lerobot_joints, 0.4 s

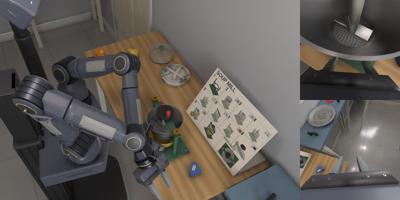R joints 45 -17 13 121 136 -38 51, 308 -491 304, 29 -50 -82, -86 -51 0, 42. L joints -42 79 28 82 101 -80 143, 382 -160 54, 46 34 -82, 58 -81 0, 75. Torso joints 538. Base. Camera 152 -863 1225, 19 63 -76, 96 -28 0
{"right_j1.pos": 44.9, "right_j2.pos": -17.0, "right_j3.pos": 12.6, "right_j4.pos": 120.7, "right_j5.pos": 136.2, "right_j6.pos": -38.5, "right_j7.pos": 50.5, "right_grip.pos": 39, "left_j1.pos": -41.6, "left_j2.pos": 79.5, "left_j3.pos": 28.5, "left_j4.pos": 82.5, "left_j5.pos": 101.2, "left_j6.pos": -79.9, "left_j7.pos": 143.2, "left_grip.pos": 68, "t1.pos": 538.2, "forward.pos": 0.0, "left.pos": 0.0, "turn_left.pos": 0.0}

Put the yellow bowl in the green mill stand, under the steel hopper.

{"right_j1.pos": 44.9, "right_j2.pos": -17.0, "right_j3.pos": 12.6, "right_j4.pos": 120.7, "right_j5.pos": 136.2, "right_j6.pos": -38.4, "right_j7.pos": 50.5, "right_grip.pos": 39, "left_j1.pos": -41.0, "left_j2.pos": 79.2, "left_j3.pos": 28.2, "left_j4.pos": 82.7, "left_j5.pos": 100.9, "left_j6.pos": -79.7, "left_j7.pos": 142.8, "left_grip.pos": 68, "t1.pos": 538.2, "forward.pos": 0.0, "left.pos": 0.0, "turn_left.pos": 0.0}
